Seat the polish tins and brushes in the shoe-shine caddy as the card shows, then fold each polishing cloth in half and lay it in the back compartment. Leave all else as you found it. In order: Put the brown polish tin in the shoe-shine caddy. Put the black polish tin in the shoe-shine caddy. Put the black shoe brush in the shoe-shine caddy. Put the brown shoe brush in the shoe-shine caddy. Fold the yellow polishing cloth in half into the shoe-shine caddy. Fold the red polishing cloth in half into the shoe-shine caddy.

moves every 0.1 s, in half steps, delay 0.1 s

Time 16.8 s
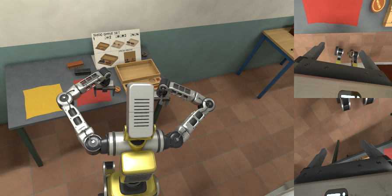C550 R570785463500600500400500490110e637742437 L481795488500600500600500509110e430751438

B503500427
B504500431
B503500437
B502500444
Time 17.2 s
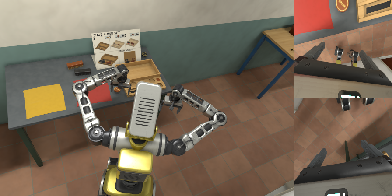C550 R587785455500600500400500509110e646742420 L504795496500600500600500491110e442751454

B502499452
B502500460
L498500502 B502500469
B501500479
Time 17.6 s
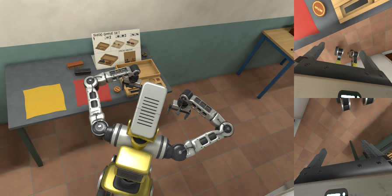C550 R599785447500600500403500524110e653742401 L522795499500600500597500476110e458751469

R498500502 B500500489
L498500500
L498500500
hold
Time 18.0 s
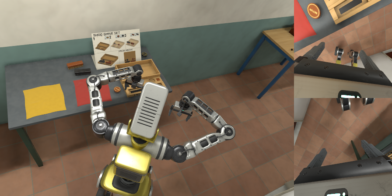C550 R600785446500600500403500526110e653742399 L524795500500600500597500474110e459751471

hold
R525506509500508500460 L482514518500498500466
R550514521500520500460 L461530537500496500500
R569520529500538500464 L447542552500494500500
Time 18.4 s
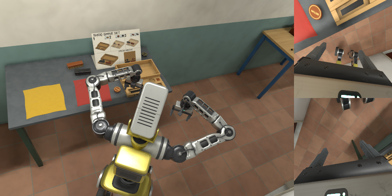C550 R605786448500600500405500532071e654744397 L520798503500600500597500476076e457753470

R578522533500552500500 L440548559500492500500
R584522533500560500500 L433550564500490500500
R584522535500564500500 L433552564500488500500
R582524535500566500500 L433552564500488500500
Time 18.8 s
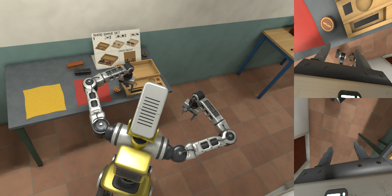C550 R623791455500600500428500569065e657748393 L506809517500600499598500483076e453758469

R582524535500566498500e503504494 L438548560502490500500e498514500
R584522535500566498500 L447540550502492500500
R582520535502566498500 L461530537
R582522535502566500500 L479516521
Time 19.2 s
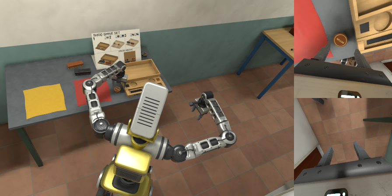C550 R641796463500600500470500595065e657750393 L495818528500600500599500488076e453762469

R582524535500564500500
R582524533500562498500
R578522533500556498500
R567518529500542498500 L500500500
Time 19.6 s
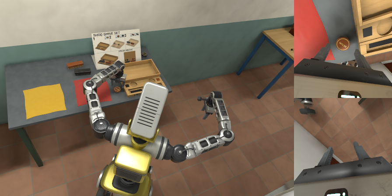C550 R656801469500600500511500599065e656751396 L494818529500600500599500488076e453762469

R549514523500526498500
R526506514502512500500
hold
hold
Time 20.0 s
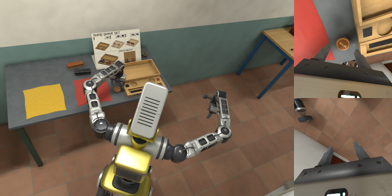C550 R665803473499600500528500596065e654752402 L494818529500600500599500488076e453762469

hold
R500500500
hold
L500510500
L500528500500498500500
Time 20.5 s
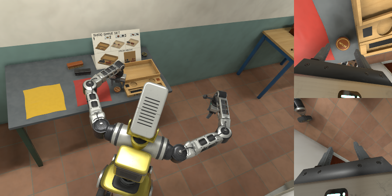C550 R665803473500600500528500596065e654752401 L494818529500600500599500488076e453762469

L500538500
L500536500
L500530500
L500528500
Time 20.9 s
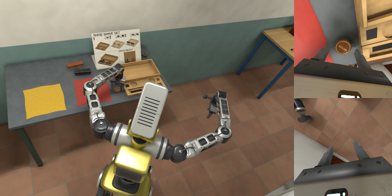C550 R665803473500600500528500596065e654752401 L494826529500600500599500489076e453765469

L500522500
L500512500
hold
hold
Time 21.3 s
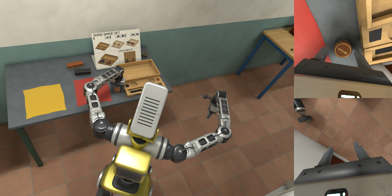C550 R665803473500600500528500596065e654752401 L494829529500600500599500489076e453767470

L500500502500500500468
hold
L500500500
hold
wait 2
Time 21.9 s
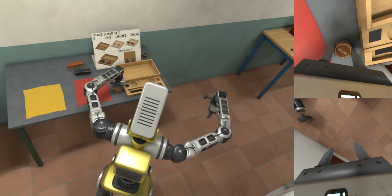C550 R665803473500600500528500596065e654752401 L494829529500600500599500489053e454767470

L500474500
L500446498
L507428493
L516428484e496462497
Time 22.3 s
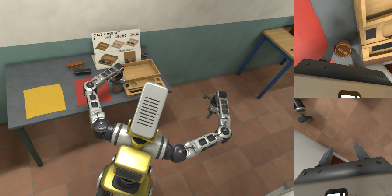C550 R665803473500600500528500596065e654752401 L495820528500600500599500489053e453764469

L530436470
L544450455
L556468443
L563482436
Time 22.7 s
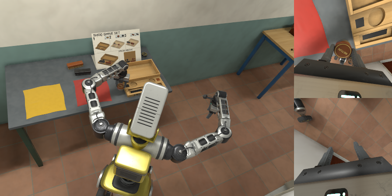C550 R665803473500600500528500596065e654752401 L504809519500600501599500489053e452758469

L565492432
L563498436
L553500447e517494506
L539500461
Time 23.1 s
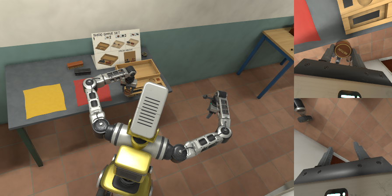C550 R665803473500600500528500596065e654752401 L517808506500600500599500489053e454757470

L521498479
hold
hold
hold
B502500503
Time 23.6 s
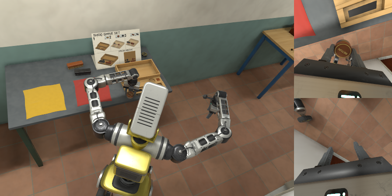C550 R665803473500600500528500596065e654752401 L519808503500600500599500489053e455757470

B509500511
B520500522
R499502504 B531501534
R499502506 L498502502 B540502544
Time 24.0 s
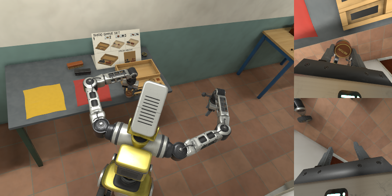C550 R662803484500600501524500597065e654752416 L515808508500600500600500494053e451757473

R497500504 B548502553
R498500502 B555503561
B560504568
R498500502 L498502502 B564505573
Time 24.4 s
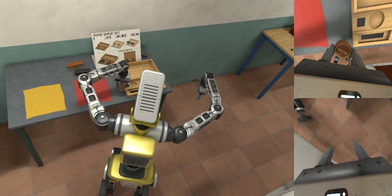C550 R645803526499600500507500600065e648752461 L496808524500600500599500511053e438757480

B567505576
B568504576
B567504575
B564505572
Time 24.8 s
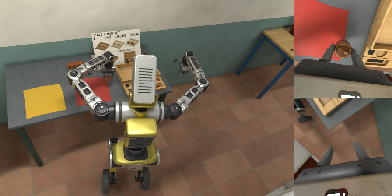C550 R616803572500600500487500599065e635752502 L471808540500600500595500530053e425757484

B560504568
B554503562
B547502554
L502498498 B539502544
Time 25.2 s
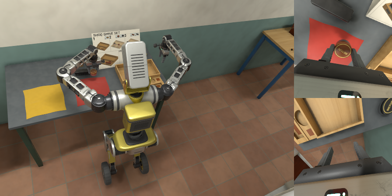C550 R573803615500600500465500594065e604752555 L439808551500600500586500551053e406757486

R502498498 B530501534
B520501523
R504500499 L502498500 B510500511
R504500499 L502498500
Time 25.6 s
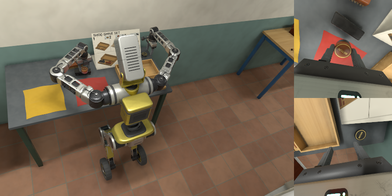C550 R553803629500600500456500590065e593752569 L425808553500600500581500559053e400757486

R504500499
hold
hold
hold
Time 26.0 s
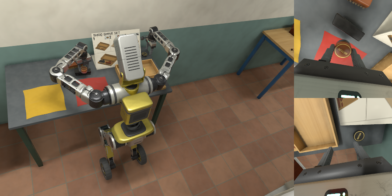C550 R554803629500600500456500590065e594752568 L425808553500600500581500559053e400757486

hold
R496502516500506502500 L523500511500496500500
R490504531497514506500 L545500524500492500500
R487508537495526509500 L566500535500486500500
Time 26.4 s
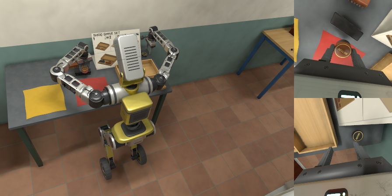C550 R553803632498600499461500592065e590753570 L430808556500600500579500561053e402757490

R487510535494538513500 L577500540500480500500
R487514535498546516500 L585498543500476500500
R487520535498550518500 L587498544500474500500e554492562
R488524531499552520500 L585500543502474500500e557490556
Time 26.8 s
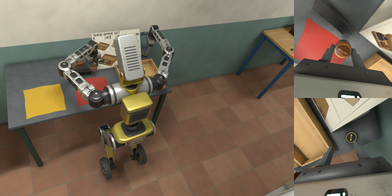C550 R551806639487599498487500599065e584755572 L446808564500600499569501572053e409757499

R488528529502552518500 L585500545502474500500
R491530525502548516500 L583500543500476500500
R491530523504542517500 L579498541500478498500
R495534520504530513500 L564500533502484498500
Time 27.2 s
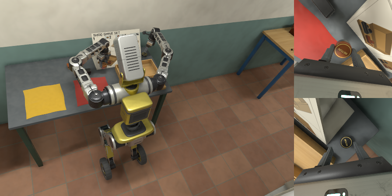C550 R548813646474596507528500596065e584760573 L466808574500600499553501585053e427756514

R498532516503520506500 L547500524502490500500
R497520508 L524500513
hold
hold
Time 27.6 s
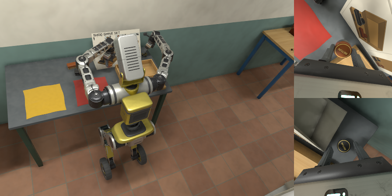C550 R547817648472595511537500593065e585762573 L472808578500600500549500587053e433756517

hold
hold
R500500500500500502500 L500500500
R500510500
R502526500
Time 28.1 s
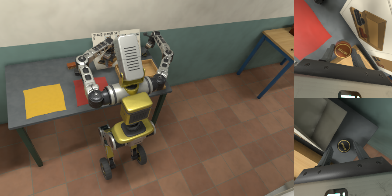C550 R547817648471595511536500593065e585763573 L472808577500600500549500587053e433756517

R502536500
R500536500
R500530500
R500528500
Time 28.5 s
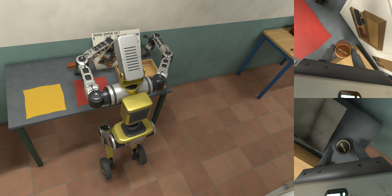C550 R548825648471595511536501593065e584766573 L472808578500600500549500587053e433756517

R500522500
hold
hold
hold
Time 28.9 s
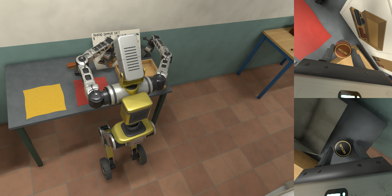C550 R548828647471595511536501593065e584768573 L472808578500600500549500587053e433756517

hold
R500500500500502500479
hold
hold
hold
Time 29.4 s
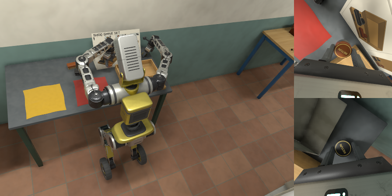C550 R548828647471595511537501593052e584768573 L472808577500600500549500587053e433756517

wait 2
R500472500502500500500
R500444498
R506426489
R512426473e542460487
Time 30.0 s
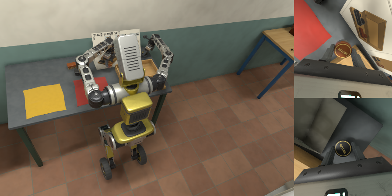C550 R548820647471595512537500593052e588763572 L472808577500600500549500587053e433756517

R523436451
R531454430
R534476414
R524490406
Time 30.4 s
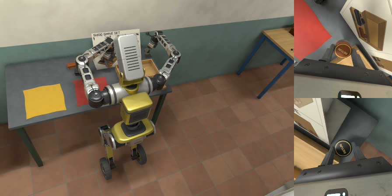C550 R553808635471595513537499593052e605758563 L472808577500600500549500587053e433756517

R494498408
R461500414498498500500
R435500425
R420500435
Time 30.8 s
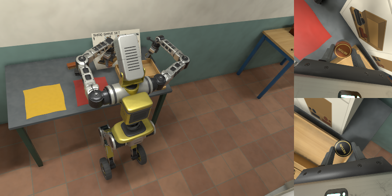C550 R550808616471595512537499593052e614759556 L472808577500600500549500587053e433756517

R413500444e475486519
R410500450e464486528
R407498455e455490532
R407500457e447490535
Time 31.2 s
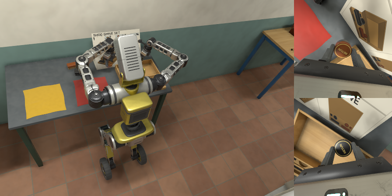C550 R533808606471595512537499593052e610757560 L472808577500600500549500587053e433756517

R406500461e445488533
R410500464
R427500472
R446498481
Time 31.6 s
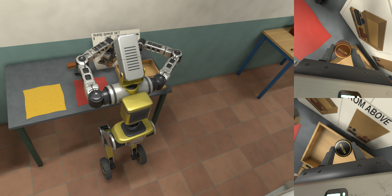C550 R511808596471595512537499593052e594754568 L472808577500600500549500587053e433756517

R471498490
hold
R500500500
hold
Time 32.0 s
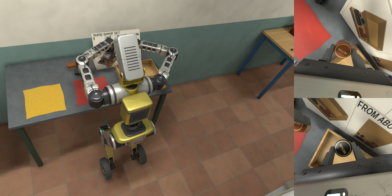C550 R506808595471595512537500593052e592754570 L472808578500600500549500587053e433756517

B499500499
B499500493
L500500500500498500500 B498500483
B496500470
R502500500 L502500500500500500500 B495500458
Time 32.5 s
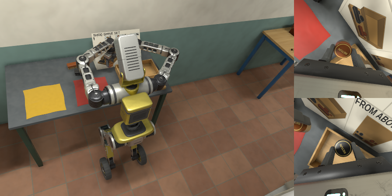C550 R509808594471595513539500592052e594754568 L475808578500600500551500586053e434756519

B494500447
R502500500 L502498500 B493501438
L502498500 B491501432
R502498498 B491501427
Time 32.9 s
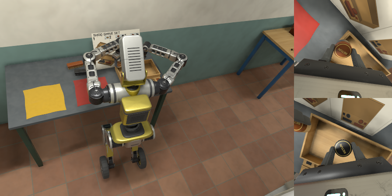C550 R534808592474595517555500584052e615754547 L497808582500600500565500576053e449756532

R502498498500502500500 B491500424
B491500423
R500500500 B491501426
B491501430
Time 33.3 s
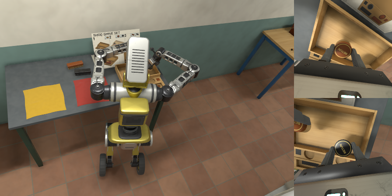C550 R564808581479595523573500569052e633754519 L526808580500600500581500559053e467756543

B492500435
B493500442
R500500502 B494500452
B496501464
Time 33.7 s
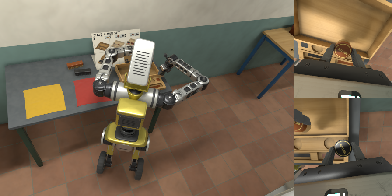C550 R587808568483595527584500554052e642754495 L549808574500600500590500543053e483756548

B497500476
R498500502 L498500502 B499500488
R498500502500498500500
R498500502
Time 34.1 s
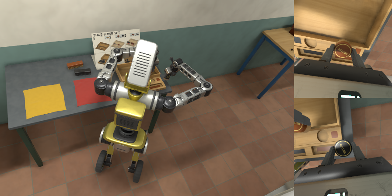C550 R593808563485595528588500548052e644754489 L556808571500600500593500537053e487756549

R498500500 L498500500
hold
L500500500
hold
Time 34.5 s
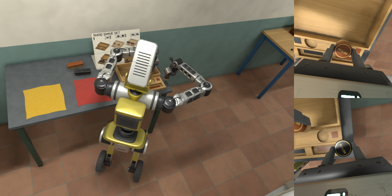C550 R592808563485595528587500549052e643754490 L556808571500600500593500537053e487756549

hold
R525500481 L520512486500498500500
R547498462 L542524473500496500500
R556498455 L551528466
R550500460 L542526471500496500500
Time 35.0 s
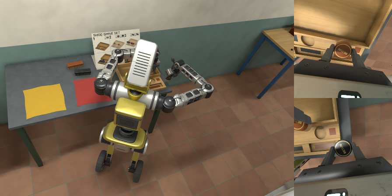C550 R599808558485595528587500549052e648756481 L562811567500600500592500539053e493759547

R529500476 L522516485
hold
L500500500
hold
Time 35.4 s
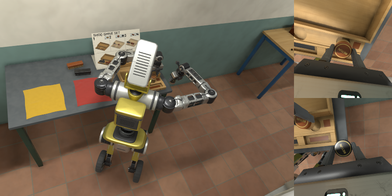C550 R604808554485595528587500549052e649756476 L566814564500600500592500540053e496760547

L502502500
L502518500
L500534500
L500538500
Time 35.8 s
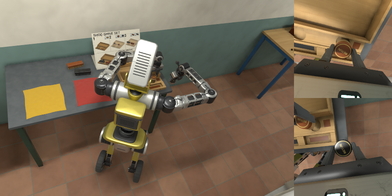C550 R604808554485595528587500549052e649756476 L566817564500600500592500540053e496762547

L500532500
L500526500
L500520500
L500520500
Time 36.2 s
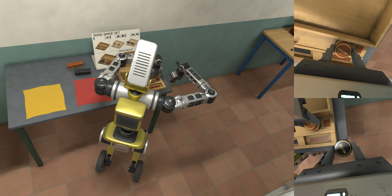C550 R604808554485595528587500549052e649756476 L566823564500600500592500540053e496765547

L500518500
L500510500
hold
hold
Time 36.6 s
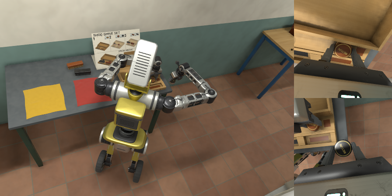C550 R604808554485595528587500549052e649756476 L566826564500600500592500540053e496767546

L500500500500500500510
hold
hold
L500496500
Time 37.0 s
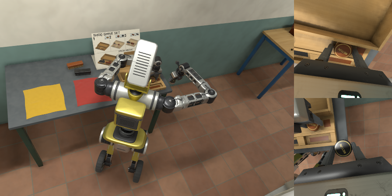C550 R604808554485595528587500549052e649756476 L566826564500600500592500540063e496767546

L500470500e498476502
R496500499 L492442499500502500505
R474500497 L464438495500506500500
R448502495e491486523 L435452491498512500500
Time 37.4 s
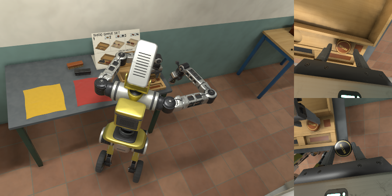C550 R602808553485595528587500549052e649757477 L563817564500600500592500538068e492761548

R422506496500502500500 L409470490500520500500
R408506494500504500500 L397484486500530500500
R398508491498504502500 L393496486500536500500
R398506493500504502500 L391500486498538502500
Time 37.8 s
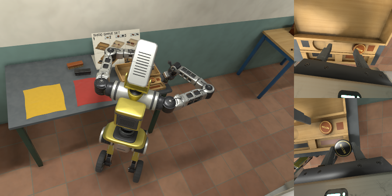C550 R586809552485595528588500547052e646754484 L545812562501600501598499522068e476759551

R398506493500504500500 L391502488498540502500
R398506493500504500500 L391502488500540502500e397500482
R396508492500504500500 L390502492500540502500e395494472
R398508491500506500500e435492568 L390502494498540502500
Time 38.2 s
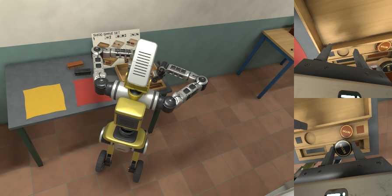C550 R561811551486595528590500544052e633752504 L519812559500600501599500489068e447759548

R400506491e425486565 L391504498498540502500
R398504493500504500500 L391502500500538500500
R400508493500504502500 L391504500500538500500
R406506494500504502500 L391502504500540502500
